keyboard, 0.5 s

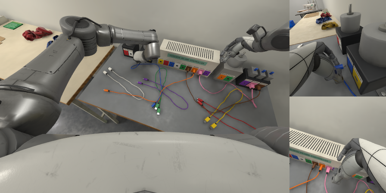R 402 356 420, -32 94 10, 43 5 90, 13, tips 16 30 123, 18 72 124, 7 47 80, -11 43 71. L -26 534 598, 14 90 42, 95 0 -31, 1, tips 18 -38 122, 20 -63 123, 7 -49 67, -11 -46 60. Base. Head 0 62. Camera 1390, 0 88 47, 100 0 0

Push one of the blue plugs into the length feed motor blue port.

R> x1 L> d2 f1 w3 i1 x1 thumb 0 4 1 index -1 -4 1
